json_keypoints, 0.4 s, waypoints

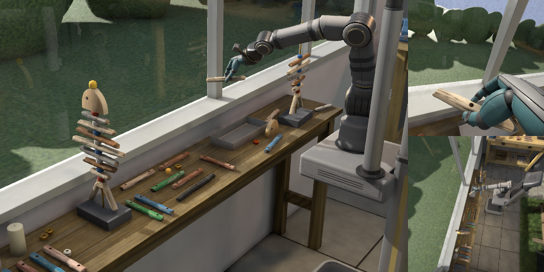R 518 142 298, 35 39 -85, 75 -67 0, 9, tips 13 23 104, 13 54 105, 5 37 55. Base. Camera -639 1666 957, 58 -70 -42, -77 -64 0
{"arm": {"points": [476.5, 94.7, 399.8, 507.5, 151.5, 297.7, 529.4, 132.0, 297.7], "thumb": [13.1, 23.5, 104.2], "index": [13.0, 54.1, 105.3], "middle": [5.3, 36.8, 55.2]}, "base": [0.0, 0.0, 0.000]}

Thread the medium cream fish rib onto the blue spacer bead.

{"arm": {"points": [476.8, 93.4, 402.0, 511.3, 147.3, 300.0, 526.2, 134.0, 300.0], "thumb": [12.9, 28.6, 103.3], "index": [13.0, 49.2, 104.3], "middle": [5.3, 36.8, 55.5]}}
